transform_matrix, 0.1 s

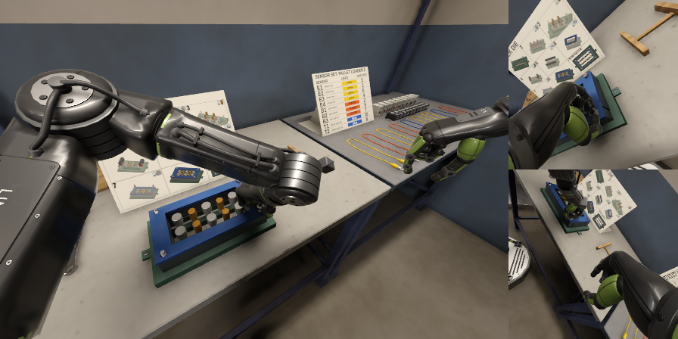R 400 -358 201, 0 0 -100, 50 87 0, 19, tips 15 23 124, 15 71 126, 7 43 74, -10 40 66, -21 40 60. L 408 -14 71, 2 4 -100, -83 -55 -4, 5, tips 19 -32 106, 19 -59 108, 6 -45 63, -10 -43 56, -22 -42 51. Base. Camera 106 -3 440, 78 0 -62, 0 -100 0
right matrix: -0.868 0.497 0.000 0.400 0.497 0.868 0.000 -0.358 0.000 0.000 -1.000 0.201; gripper: 0.019; thumb: 0.015 0.023 0.124; index: 0.015 0.071 0.126; middle: 0.007 0.043 0.074; ring: -0.010 0.040 0.066; little: -0.021 0.040 0.060
left matrix: 0.553 -0.833 0.023 0.408 -0.833 -0.552 0.036 -0.014 -0.017 -0.039 -0.999 0.071; gripper: 0.005; thumb: 0.019 -0.032 0.106; index: 0.019 -0.059 0.108; middle: 0.006 -0.045 0.063; ring: -0.010 -0.043 0.056; little: -0.022 -0.042 0.051
base: 0.000 0.000 0.000

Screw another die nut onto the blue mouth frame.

right matrix: -0.868 0.496 0.000 0.400 0.496 0.868 -0.003 -0.357 -0.001 -0.002 -1.000 0.201; index: 0.016 0.071 0.125; ring: -0.010 0.040 0.065
left matrix: 0.107 -0.994 0.035 0.410 -0.994 -0.106 0.022 -0.015 -0.019 -0.037 -0.999 0.070; gripper: 0.000; thumb: 0.020 -0.041 0.103; index: 0.020 -0.051 0.104; middle: 0.006 -0.044 0.063; ring: -0.011 -0.042 0.056
